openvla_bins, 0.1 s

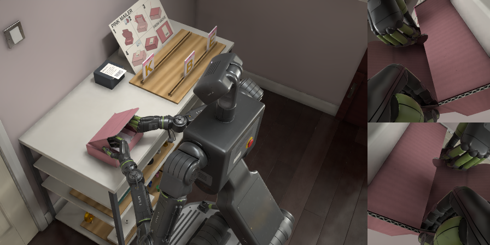R -240 -16 1823, -80 -41 44, -60 46 -66, 1, tips 14 33 124, 20 48 124, 4 51 125, -12 54 121, -27 63 109. L -328 99 1713, -92 -26 30, -38 79 -49, 0, tips 14 -35 124, 20 -47 124, 5 -51 125, -12 -58 121, -27 -58 109. Base. Camera 2221, 4 -66 -75

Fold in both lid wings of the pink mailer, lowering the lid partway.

131 130 127 128 128 128 7 128 130 128 128 127 128 128 126 127 128 126 128 128 126 128 128 128 128 128 128 128 0 128 128 128 128 128 128 128 128 128 128 128 128 128 128 128 128 128 128
